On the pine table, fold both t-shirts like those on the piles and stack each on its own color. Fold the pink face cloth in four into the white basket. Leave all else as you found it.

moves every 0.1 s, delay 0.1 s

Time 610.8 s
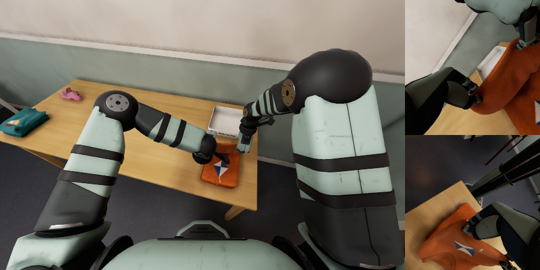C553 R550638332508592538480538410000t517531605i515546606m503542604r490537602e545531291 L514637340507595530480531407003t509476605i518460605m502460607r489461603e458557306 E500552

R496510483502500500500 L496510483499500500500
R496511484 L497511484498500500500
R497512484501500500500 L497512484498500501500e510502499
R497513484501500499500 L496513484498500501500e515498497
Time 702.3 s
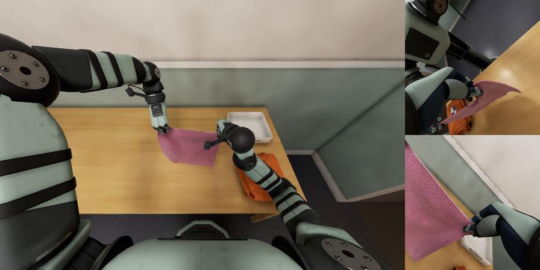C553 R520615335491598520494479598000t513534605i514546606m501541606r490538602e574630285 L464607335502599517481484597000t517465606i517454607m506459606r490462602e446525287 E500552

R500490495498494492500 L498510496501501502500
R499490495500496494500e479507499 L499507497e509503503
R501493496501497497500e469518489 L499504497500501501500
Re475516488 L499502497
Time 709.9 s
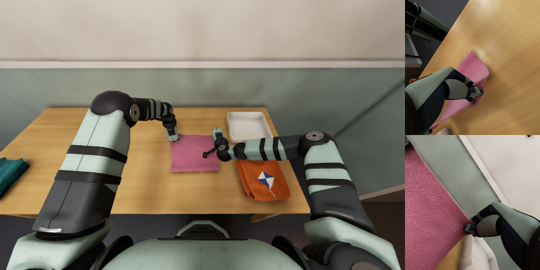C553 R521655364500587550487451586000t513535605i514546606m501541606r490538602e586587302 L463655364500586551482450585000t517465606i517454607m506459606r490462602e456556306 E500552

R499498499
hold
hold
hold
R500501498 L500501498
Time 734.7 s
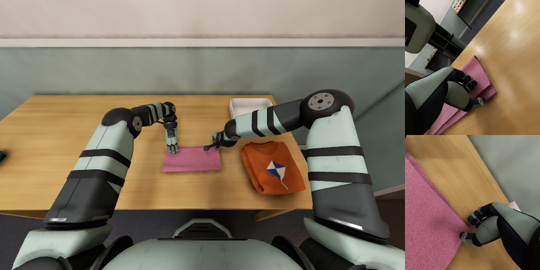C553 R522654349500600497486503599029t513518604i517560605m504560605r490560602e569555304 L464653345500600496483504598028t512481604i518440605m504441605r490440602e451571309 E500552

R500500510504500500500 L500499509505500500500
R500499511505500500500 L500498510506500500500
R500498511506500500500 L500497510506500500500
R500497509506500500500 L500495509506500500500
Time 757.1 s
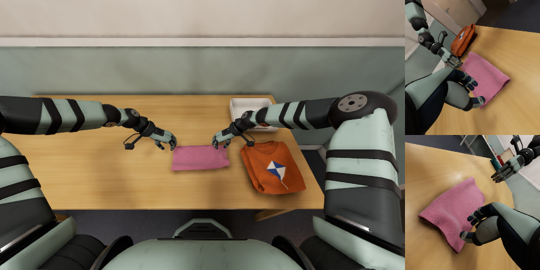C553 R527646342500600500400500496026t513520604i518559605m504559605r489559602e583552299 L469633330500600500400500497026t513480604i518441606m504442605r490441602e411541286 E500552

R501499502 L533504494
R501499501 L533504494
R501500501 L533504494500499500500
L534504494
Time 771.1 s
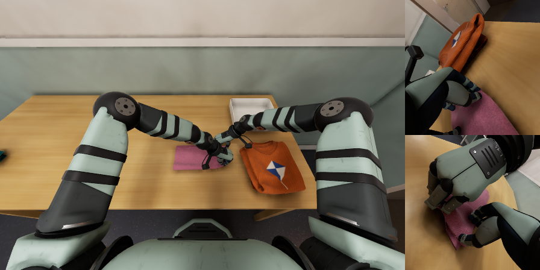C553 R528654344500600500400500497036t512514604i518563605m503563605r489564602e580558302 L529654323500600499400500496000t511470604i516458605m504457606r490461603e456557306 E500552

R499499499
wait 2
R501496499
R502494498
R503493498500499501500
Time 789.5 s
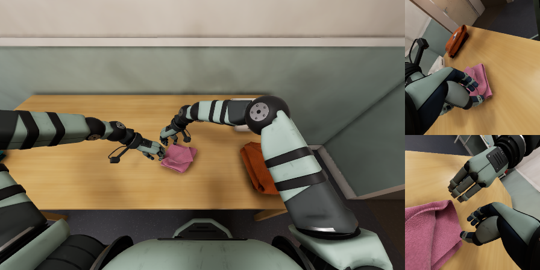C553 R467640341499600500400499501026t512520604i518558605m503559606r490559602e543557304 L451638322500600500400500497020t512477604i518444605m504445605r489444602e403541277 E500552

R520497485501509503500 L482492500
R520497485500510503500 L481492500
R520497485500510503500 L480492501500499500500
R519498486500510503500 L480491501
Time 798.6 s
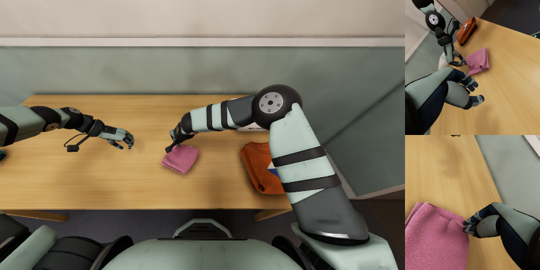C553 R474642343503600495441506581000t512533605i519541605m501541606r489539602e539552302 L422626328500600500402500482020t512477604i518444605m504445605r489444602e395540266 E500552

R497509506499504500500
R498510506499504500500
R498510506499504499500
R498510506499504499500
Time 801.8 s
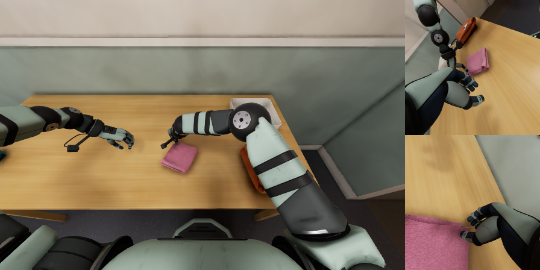C553 R469651353502600497447504585023t513521604i517557605m503557605r490557602e532562303 L422626328500600500402500482020t512477604i518444605m504445605r489444602e395540266 E500552

R501499500501500500500
R500499499
hold
hold
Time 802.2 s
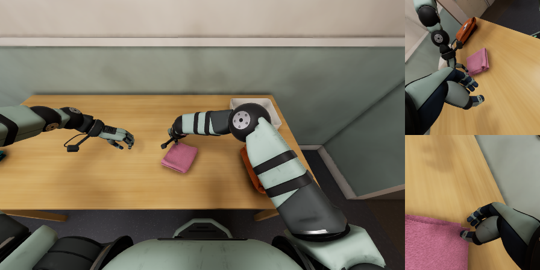C553 R468651353502600497447504585022t513522605i518557605m503556605r490557602e531562303 L422626328500600500402500482020t512477604i518444605m504445605r489444602e395540266 E500552

R500499501501500501500
R499500503501499502500
R497500506503498502500
R496499508504498503500
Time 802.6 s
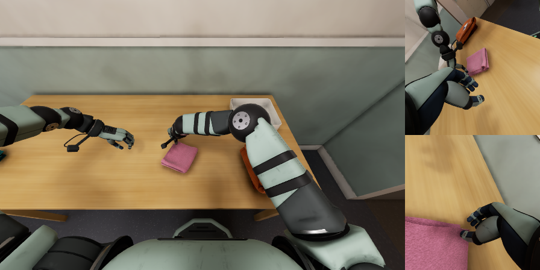C553 R467651355501600499446501584022t513522605i518557605m503556605r490557602e531563303 L422626328500600500402500482020t512477604i518444605m504445605r489444602e395540266 E500552

R495498507505497503500
R497497505504496503500
R498493504504494503500
R499488503503493503500
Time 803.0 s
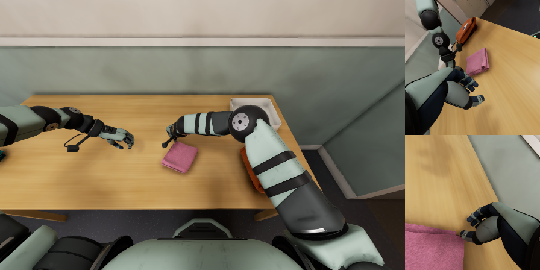C553 R465649358496600506440493580022t513522605i518557605m503556605r490557602e532564303 L422626328500600500402500482020t512477604i518444605m504445605r489444602e395540266 E500552

R499485502502492502500
R500485501502493502500
R501486500502494501500
R502489498501494501500
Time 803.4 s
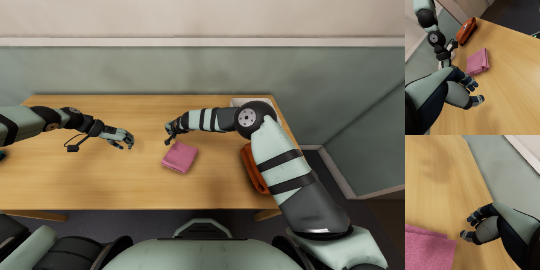C553 R465644359493599508433490574022t513522605i518557605m503556605r490557602e535560304 L422626328500600500402500482020t512477604i518444605m504445605r489444602e395540266 E500552

R504490497500494500500
R506490497500494500500
R507491495499495500500
R508492494499495500500
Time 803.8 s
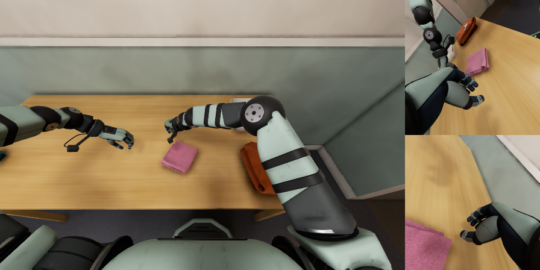C553 R466641358493600507428490568022t513522605i518557605m503556605r490557602e539557304 L422626328500600500402500482020t512477604i518444605m504445605r489444602e395540266 E500552

R510492493500495500500
R512493492500495499500
R513493491500495500500
R514494490500495500500
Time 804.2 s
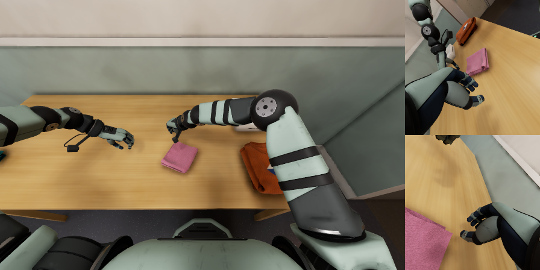C553 R471638354493600506422491562022t513522605i518557605m503556605r490557602e544553303 L422626328500600500402500482020t512477604i518444605m504445605r489444602e395540266 E500552

R514495490499495500500e516495501
R514496490499496499500e515496501
R512497491500497500500e512496500
R508498493500498500500e507498500
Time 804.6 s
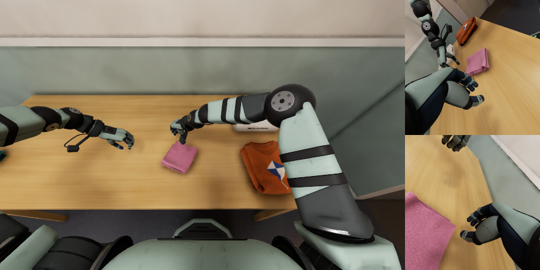C553 R476636351493600505419491558022t513522605i518557605m503556605r490557602e550550303 L421626328500600500402500482020t512477604i518444605m504445605r489444602e395540266 E500552

Re503500500
R502499498500499500500
hold
hold
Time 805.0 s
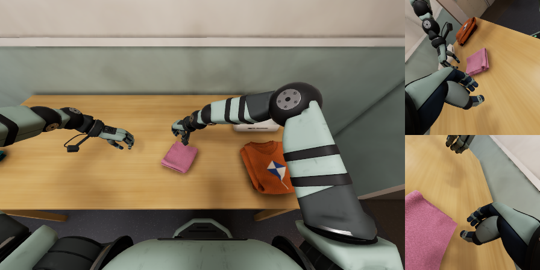C553 R477636350493600505418491557022t513522605i518557605m503556605r490557602e551550303 L421626328500600500402500482020t512477604i518444605m504445605r489444602e395540266 E500552

R503499496t500498500i500502500m500502500r500502500
R505499492500499501500t500495500i500506500m500506500r500506500
R507500487501497502500t500492500i500509500m500509500r500509500
R510502484502496503500t500493500r500507500
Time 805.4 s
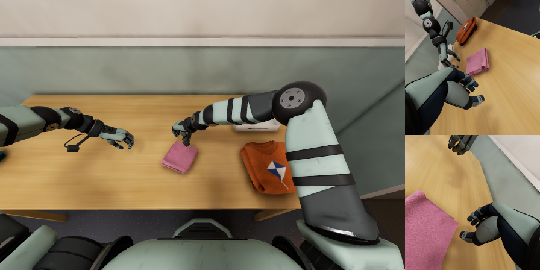C553 R478637347491599505417490555034t513516605i518563605m503563605r490564602e553549303 L421626328500600500402500482020t512477604i518444605m504445605r489444602e395540266 E500552

R512503481502496503500
R512504480502496503500
R511506481502496503500
R510507481502495503500
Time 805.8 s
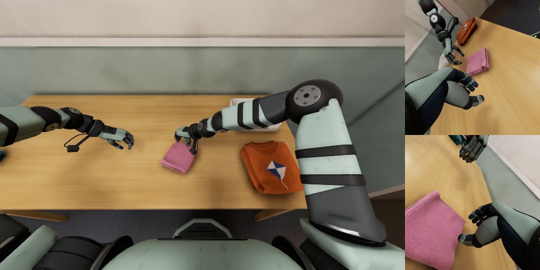C553 R482638340487599508415485550040t513513605i518566605m503566605r490566602e560549303 L421626328500600500402500482020t512477604i518444605m504445605r489444602e395540266 E500552

R510508482501495503500
R510509483501496503500
R508510484502496503500
R507512485502496503500
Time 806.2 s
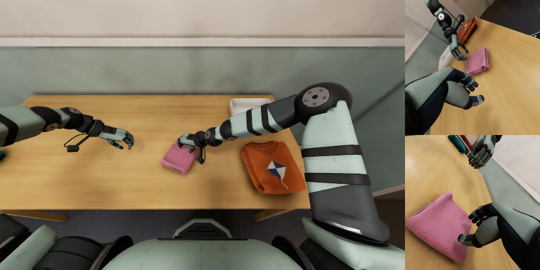C553 R485642334482598509413480544040t513513605i518566605m503566605r490566602e565551304 L421626328500600500402500482020t512477604i518444605m504445605r489444602e395540266 E500552

R507513486501497503500
R506514488501497503500
R504512491
R503508494501499501500
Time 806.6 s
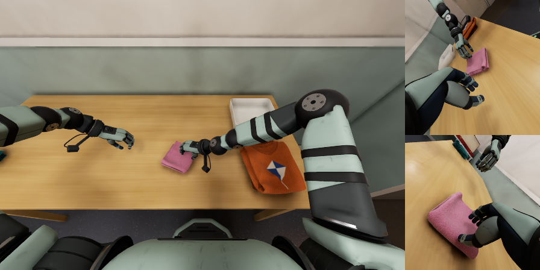C553 R487648329478597510412476540040t513513605i518566605m503566605r490566602e568556305 L421626328500600500402500482020t512477604i518444605m504445605r489444602e395540266 E500552

R502503496
hold
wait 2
R501501499
R502502499
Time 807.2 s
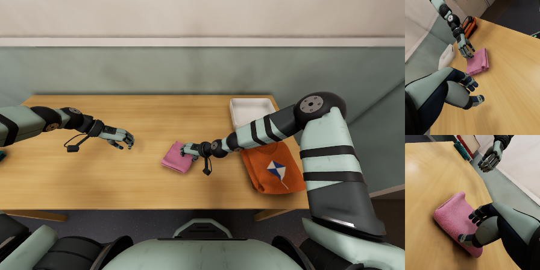C553 R488649328478597510411476540040t513513605i518566605m503566605r490566602e568557305 L421626328500600500402500482020t512477604i518444605m504445605r489444602e395540266 E500552

R503505499500499501500
R503506499
R503507499
R502507499500500500500
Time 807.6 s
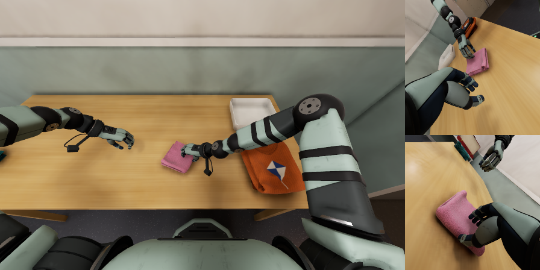C553 R488652328477597510411475539040t513513605i518566605m503566605r490566602e569559306 L421626328500600500402500482020t512477604i518444605m504445605r489444602e395540266 E500552

R501508499
R500507499
R501505499
R501503499
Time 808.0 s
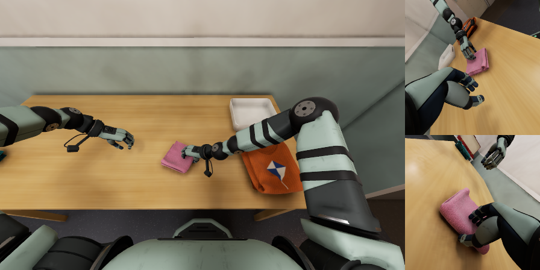C553 R488654328478597510411476539040t513513605i518566605m503566605r490566602e568562307 L421626328500600500402500482020t512477604i518444605m504445605r489444602e395540266 E500552

R501502499
hold
hold
R501499499
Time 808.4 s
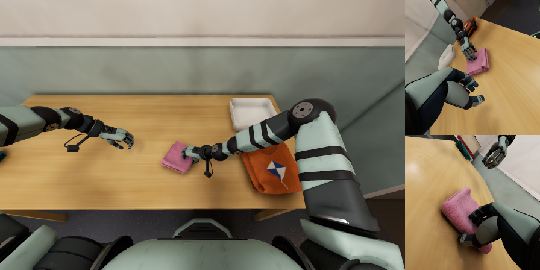C553 R488655328477597510411475539040t513513605i518566605m503566605r490566602e568562307 L421626328500600500402500482020t512477604i518444605m504445605r489444602e395540266 E500552

hold
R501501499
R500502499m500500501
R500503499i500500501
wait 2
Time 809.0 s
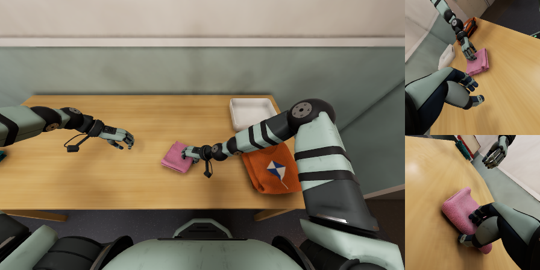C553 R488655328477597510411475539040t513513604i517566606m503566606r490566602e568562307 L421626328500600500402500482020t512477604i518444605m504445605r489444602e395540266 E500552

R500503500
hold
R501503499
Ri500500499
Rm500501499
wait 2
Rt500502500i500498500m500499500r500498500
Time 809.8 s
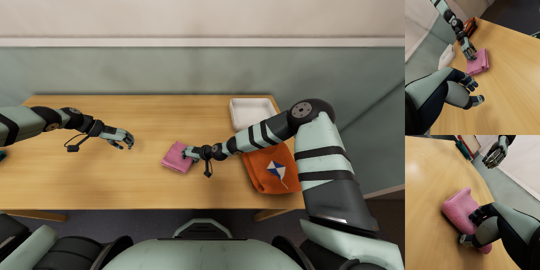C553 R488655328478597510411476539040t513513604i518565605m503566605r490565602e568562307 L421626328500600500402500482020t512477604i518444605m504445605r489444602e395540266 E500552

Rt500505500i500495500m500496500r500495500
R500502499
Rm500496500r500495500
R501502499t500504500i500495500m500496500r500495500
R501503499t500504500m500496501r500495500
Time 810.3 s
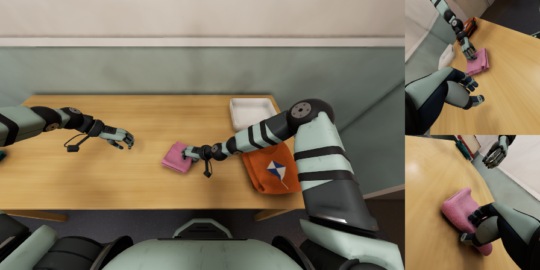C553 R488656328477597510411475539032t513517604i518562605m503562605r489560602e568562307 L421626328500600500402500482020t512477604i518444605m504445605r489444602e395540266 E500552

Rt500504500i500496500m500496500r500495500
Rt500504500i500495500m500496500r500495500
Rt500504500i500495500m500495500r500494500
R502503498t500504500i500494500r500494500
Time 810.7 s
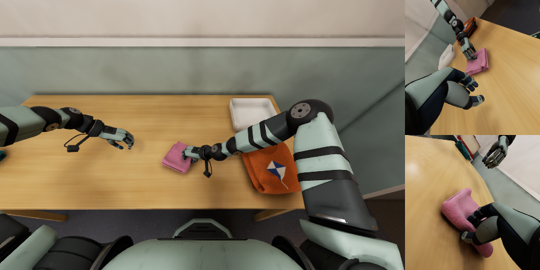C553 R488656329477597510411475539024t513521605i518558606m503558605r489555603e568563307 L421626328500600500402500482020t512477604i518444605m504445605r489444602e395540266 E500552

Rt500505500i500494500m500495500r500494500
R502504498t500505500i500493500m500495500r500493499
Rt500505500i500492499m500494500r500493499
Rt500506500i500496499m500494500r500493499
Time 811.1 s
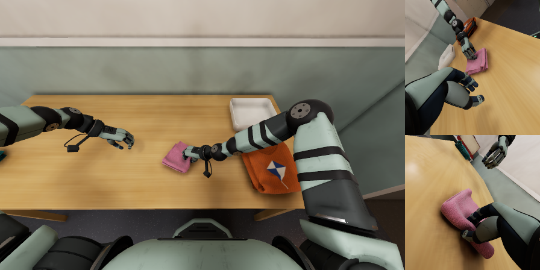C553 R487656329477597510412474539020t513523605i518556607m503554606r489550603e568563307 L421626328500600500402500482020t512477604i518444605m504445605r489444602e395540266 E500552

Rt500503500m500494500r500494499
Rt500504499i500495499m500498499
Rt501512497i500490498m500496498r500498499
Rt502521493i500486496m500494497
Rt503525491i499484495m500492497
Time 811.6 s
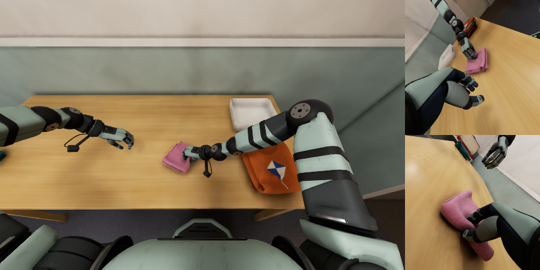C553 R487655329477597510412474539012t511528604i518552606m503552605r489547603e568563307 L421626328500600500402500482020t512477604i518444605m504445605r489444602e395540266 E500552

R503504498
Ri499486495
R503505499r501498500
Rr501497500
Ri499486495m501492497
R503504498
R502504499i499485495
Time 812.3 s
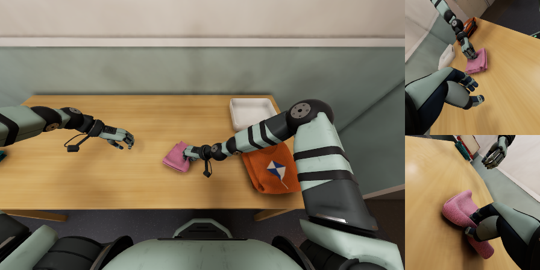C553 R487655329477597510411475539007t511532603i518551606m504551605r490546603e568563307 L421626328500600500402500482020t512477604i518444605m504445605r489444602e395540266 E500552

hold
hold
hold
hold
R502504498
Rt503518492
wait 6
R502502499
R502500499500500500500
R502498498500500501500r500497499
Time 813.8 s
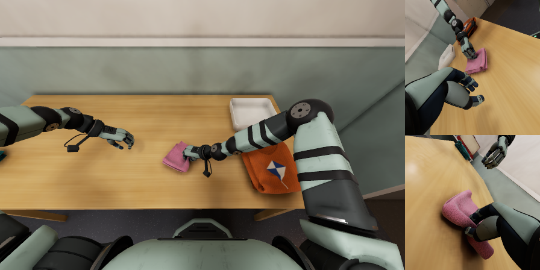C553 R487655329477597510411475539006t511532603i518551606m504551605r490546603e568562307 L421626328500600500402500482020t512477604i518444605m504445605r489444602e395540266 E500552

R502495498501500502500
R502492498501500503500
R502490499501501504500
R501489499502501504500
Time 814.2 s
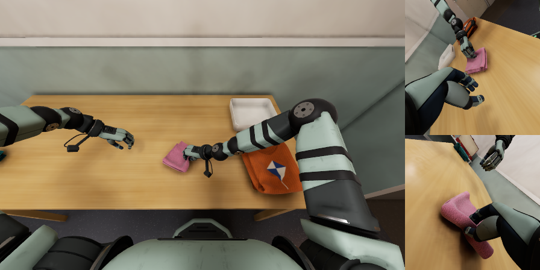C553 R488653328474596511412471539006t511532603i518551606m504551605r489546603e570562306 L421626328500600500402500482020t512477604i518444605m504445605r489444602e395540266 E500552

R500489499502500504500t503518493
R500489500502500504500
R500490500502500504500
R499491500502500504500m500492497
